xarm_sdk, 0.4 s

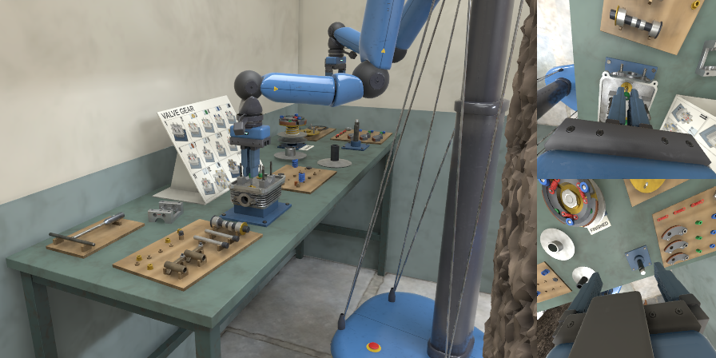R 562 -394 265, 0 0 -100, 0 -100 0, 94. L 320 481 135, 0 0 -100, 98 20 0, 11. Base. Camera -434 1403 484, 57 -76 -30, -80 -60 0
right.set_servo_cartesian([562.3, -393.5, 264.5, 180.0, 0.0, 0.0])
right.set_gripper_position(850)
left.set_servo_cartesian([320.3, 480.5, 134.8, -179.9, 0.2, 101.5])
left.set_gripper_position(96)
base.move(0.0, 0.0, 0.0)

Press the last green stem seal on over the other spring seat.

right.set_servo_cartesian([562.3, -393.4, 264.6, 180.0, 0.0, 0.0])
left.set_servo_cartesian([320.6, 480.5, 112.1, -180.0, 0.1, 101.5])
left.set_gripper_position(0)
base.move(-0.1, 0.1, 0.0)
